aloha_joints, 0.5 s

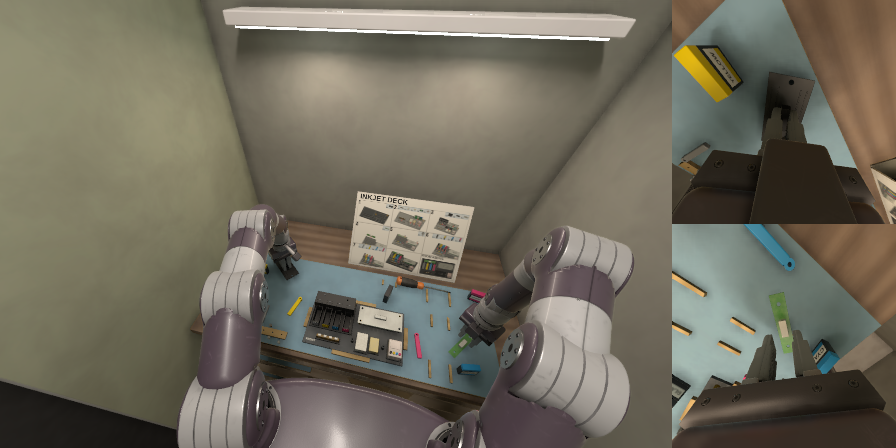R joints 23 40 24 104 0 13 -157, 385 -327 70, -1 0 -100, -71 -70 1, 26. L joints 14 67 11 61 0 41 32, 557 313 43, 0 0 -100, 72 -69 0, 10. Torso joints 826. Base. Camera 25 15 845, 70 13 -70, 18 -98 0
[0.247, 1.163, 0.201, 1.070, 0.001, 0.710, 0.555, 0.11, 0.403, 0.692, 0.416, 1.814, -0.007, 0.225, -2.745, 0.27, 0.826, 0.000, 0.000, 0.000]

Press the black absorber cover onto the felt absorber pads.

[0.153, 0.848, 0.293, 1.367, -0.002, 0.635, 0.763, 0.00, 0.403, 0.692, 0.416, 1.813, -0.008, 0.226, -2.745, 0.27, 0.826, 0.000, 0.000, 0.000]
